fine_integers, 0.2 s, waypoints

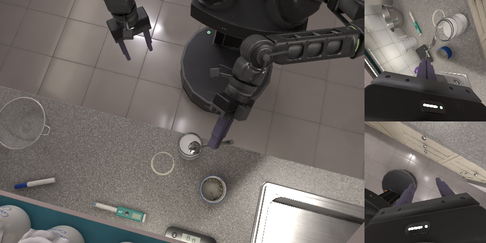R 432 -329 159, 14 11 -98, 65 -76 0, 66. L 674 -30 232, 78 -14 -61, -40 64 -65, 2. Camera 799 -90 968, -21 -5 -98, -25 97 0
43241,-32933,15852,-28847,-10580,-2572,6575,67449,-3022,23213,-8931,21209,-6129,155

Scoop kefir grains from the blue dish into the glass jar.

43229,-32936,15874,-28852,-10581,-2576,6575,68158,-1905,22636,-11667,20114,-6396,0
